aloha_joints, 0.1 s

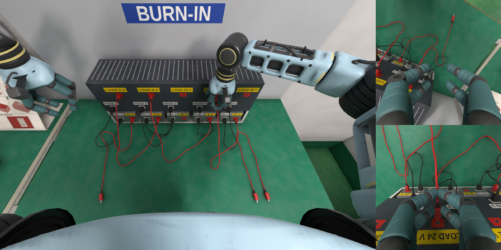R joints 94 34 -96 93 92 -84 -31, 505 -113 222, 3 2 -100, -1 100 2, 0, tips 19 -6 130, 19 5 131, -19 10 130, -19 -12 130. L joints 107 80 -87 116 102 -107 -28, 389 349 348, 0 0 -100, -42 91 0, 28, tips 18 22 131, 19 -22 131, -19 -22 131, -19 22 131. Torso joints 763. Base. Head 0 57. Camera 124 1 650, 55 0 -84, 0 -100 0
[1.876, 1.404, -1.514, 2.025, 1.778, -1.868, -0.483, 0.25, 0.018, 0.022, 0.131, 0.019, -0.022, 0.131, -0.019, -0.022, 0.131, -0.019, 0.022, 0.131, 1.634, 0.586, -1.676, 1.618, 1.601, -1.461, -0.549, 0.00, 0.019, -0.006, 0.130, 0.019, 0.005, 0.131, -0.019, 0.010, 0.130, -0.019, -0.012, 0.130, 0.763, 0.000, 0.000, 0.000, -0.001, 0.988]

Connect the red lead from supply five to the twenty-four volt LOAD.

[1.876, 1.405, -1.514, 2.025, 1.779, -1.868, -0.483, 0.26, 0.018, 0.022, 0.131, 0.019, -0.022, 0.131, -0.019, -0.022, 0.131, -0.019, 0.022, 0.131, 1.630, 0.571, -1.674, 1.582, 1.600, -1.460, -0.569, 0.00, 0.019, 0.034, 0.094, 0.019, -0.043, 0.066, -0.019, -0.039, 0.071, -0.019, 0.038, 0.073, 0.763, 0.000, 0.000, 0.000, -0.001, 0.988]
